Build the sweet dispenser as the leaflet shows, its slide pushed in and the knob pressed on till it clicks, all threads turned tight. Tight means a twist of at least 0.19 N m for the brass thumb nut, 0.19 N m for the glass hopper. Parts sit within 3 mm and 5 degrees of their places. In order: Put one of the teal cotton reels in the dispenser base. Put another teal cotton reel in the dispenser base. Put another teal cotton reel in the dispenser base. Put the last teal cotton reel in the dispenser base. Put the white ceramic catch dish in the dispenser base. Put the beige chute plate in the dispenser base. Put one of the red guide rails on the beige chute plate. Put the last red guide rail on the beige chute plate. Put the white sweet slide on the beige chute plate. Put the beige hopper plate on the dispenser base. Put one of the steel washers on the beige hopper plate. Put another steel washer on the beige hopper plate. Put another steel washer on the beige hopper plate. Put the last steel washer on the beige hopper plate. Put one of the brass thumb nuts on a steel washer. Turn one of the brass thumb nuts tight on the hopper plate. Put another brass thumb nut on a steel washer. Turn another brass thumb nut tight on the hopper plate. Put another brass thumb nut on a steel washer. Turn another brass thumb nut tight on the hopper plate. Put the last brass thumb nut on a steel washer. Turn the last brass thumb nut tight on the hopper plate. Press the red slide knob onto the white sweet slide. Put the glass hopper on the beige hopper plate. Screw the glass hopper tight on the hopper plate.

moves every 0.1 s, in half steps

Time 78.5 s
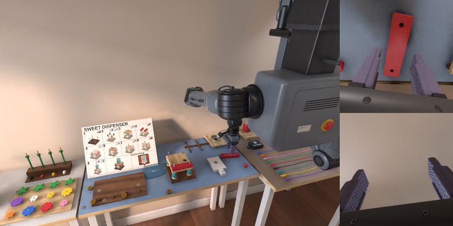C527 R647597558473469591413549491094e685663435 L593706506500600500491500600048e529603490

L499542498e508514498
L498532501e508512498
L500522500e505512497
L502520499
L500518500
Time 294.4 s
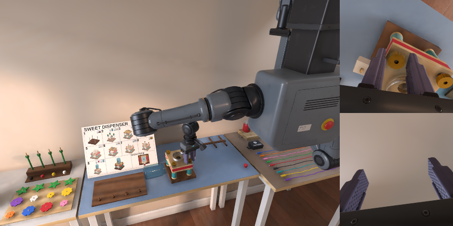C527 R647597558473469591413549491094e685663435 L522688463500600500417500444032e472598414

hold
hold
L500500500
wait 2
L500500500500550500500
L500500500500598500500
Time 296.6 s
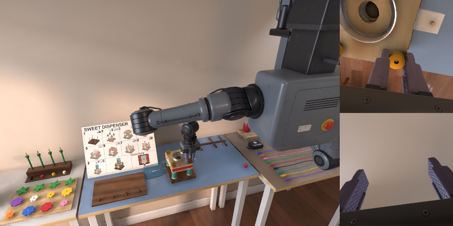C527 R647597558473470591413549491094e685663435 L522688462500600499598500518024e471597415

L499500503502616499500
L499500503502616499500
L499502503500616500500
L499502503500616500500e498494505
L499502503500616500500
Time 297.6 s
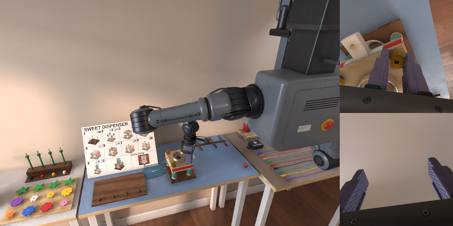C527 R647597558473469591413549491094e685663435 L522688463499600500464500407024e471596416

L501502502500526500500
hold
hold
hold
L501500497500494500500
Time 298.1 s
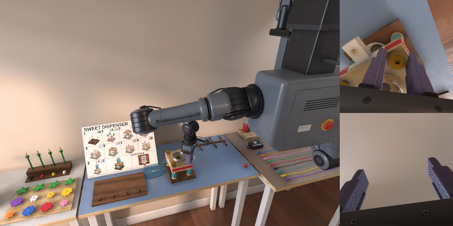C527 R647597558473469591413549491094e685663435 L522688463499600500459500409033e471597416

L499500498500466500500
L500500500500436500500
L500500500500422500500
L500500500500426500467
L500498500500454500500
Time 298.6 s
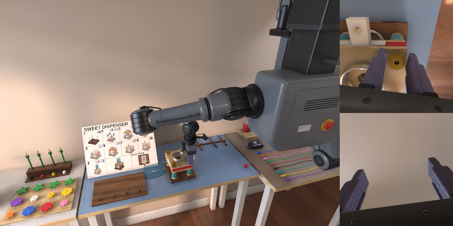C527 R647597558473469591413549491094e685663435 L522688463499600500516500401033e471597416

L500498500500484500500
hold
hold
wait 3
L501500502500538500500
L501500502500572500500
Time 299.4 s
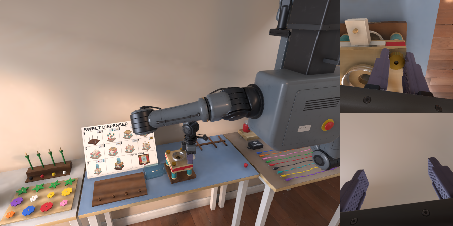C527 R647597558473469591413549491094e685663435 L522688463499600500500500400025e471597416

L500500500500554500500
L498500501502520499500
hold
L500500500500502500500
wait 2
L500500500500520500500
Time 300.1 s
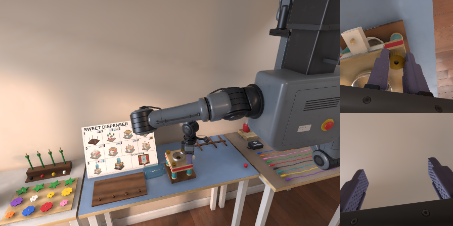C527 R647597558473469591413549491094e685663435 L522688463500600500484500401024e471597415

L498500501500536500513
L500500500500526500500
L501500502
hold
L500500500
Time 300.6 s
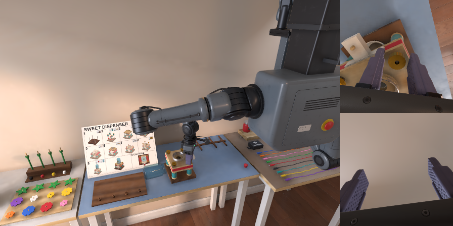C527 R647597558473469591413549491094e685663435 L522688463500600500467500406037e471597415

hold
hold
L500476500
L503452501
L515450503e498482517
L531460506e502492538
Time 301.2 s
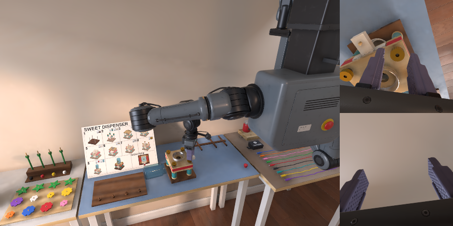C527 R647597558473469591413549491094e685663435 L524679463500600500467500406037e471594416

L541468510e503492553
L566494513e513502588
L592520519e532520628
L612536524e553522655
L617540524e573508663
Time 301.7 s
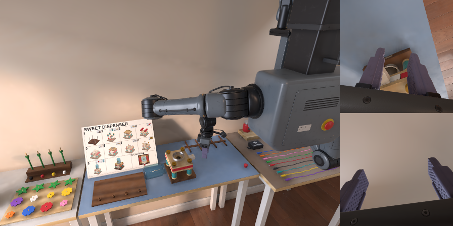C527 R647597558473469591413549491094e684663435 L547682468500600500467500406037e477596445

L617540524e595494662
L619542523e613486653
L619542523e625494628
L619540523e631498605
L618540521e631512580
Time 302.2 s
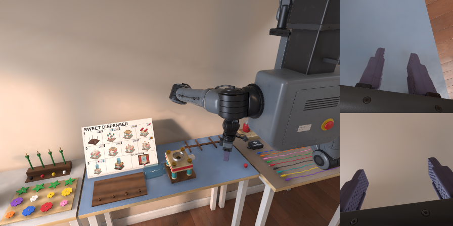C527 R647597558473469591413549491094e684663435 L579694475499600500467500405037e509595483

L617540524e624530554
L618538521
L612536520
L591530517
L564522514
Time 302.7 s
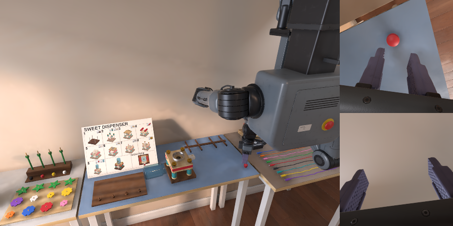C527 R647597558473469591413549491094e684663435 L608703480500600500467500405037e540604493

L531510506
L509502500
L500500500
hold
L500502500
L500518500
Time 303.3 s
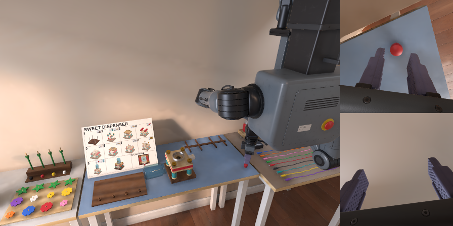C527 R647597558473469591413549491094e685663435 L610704481500600500467500406037e544605493

L498534501500502500500
L500534500
L500528500
L498524501
L500520500
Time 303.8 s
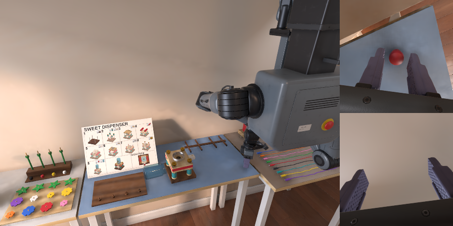C527 R647597558473469591413549491094e685663435 L610713481500600500466500406037e545610491

L502512499
hold
hold
L498500501500500500476
hold
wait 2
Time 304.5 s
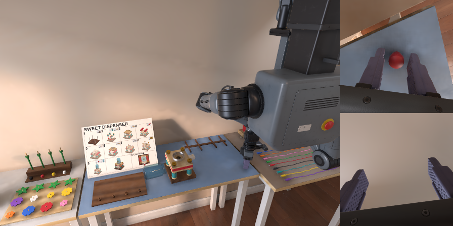C527 R647597558473469591413549491094e685663435 L610714481500600500466500406033e545611491

hold
hold
hold
hold
L500474500
L499448498
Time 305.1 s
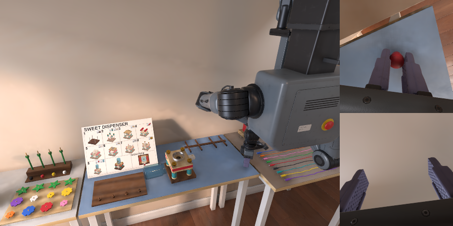C527 R647597558473470591413549491094e685663435 L610710481500600500466500406022e545610491

L487436500500496500500
L470438500500492500500
L441450500500486500500
L413466499498480501500
L390474497498474501500
